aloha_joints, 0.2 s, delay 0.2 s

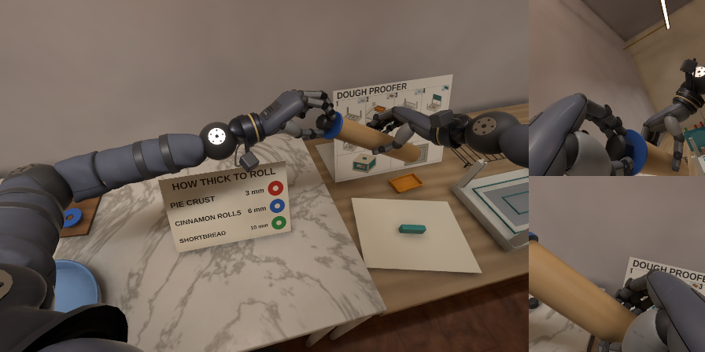R joints 97 39 -116 84 -45 14 173, 649 -80 239, -1 53 -85, 88 41 25, 41, tips 15 18 124, 21 74 125, 4 74 125, -13 75 122, -27 72 109. L joints 49 49 -62 111 -59 -5 136, 572 42 319, 45 -75 -49, -47 27 -84, 26, tips 15 -26 124, 23 -66 125, 7 -68 125, -10 -42 59, -21 -40 53. Torso joints 813. Base. Camera 124 24 660, 61 20 -77, 31 -95 0
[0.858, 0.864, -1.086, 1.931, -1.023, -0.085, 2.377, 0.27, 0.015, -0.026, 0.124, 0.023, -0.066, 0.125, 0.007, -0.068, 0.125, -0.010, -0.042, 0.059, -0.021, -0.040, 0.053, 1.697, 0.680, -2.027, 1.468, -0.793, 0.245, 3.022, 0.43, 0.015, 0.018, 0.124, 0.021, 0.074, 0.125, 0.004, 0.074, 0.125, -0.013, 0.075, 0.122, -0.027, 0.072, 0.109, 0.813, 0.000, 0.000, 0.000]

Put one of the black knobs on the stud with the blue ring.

[0.995, 0.900, -1.270, 1.983, -0.795, -0.267, 2.332, 0.32, 0.015, -0.023, 0.125, 0.024, -0.069, 0.126, 0.007, -0.071, 0.125, -0.010, -0.042, 0.057, -0.021, -0.041, 0.052, 1.702, 0.684, -2.027, 1.473, -0.793, 0.248, 3.023, 0.28, 0.016, 0.061, 0.108, 0.020, 0.052, 0.119, 0.004, 0.061, 0.122, -0.012, 0.068, 0.120, -0.027, 0.070, 0.109, 0.812, 0.000, 0.000, 0.000]
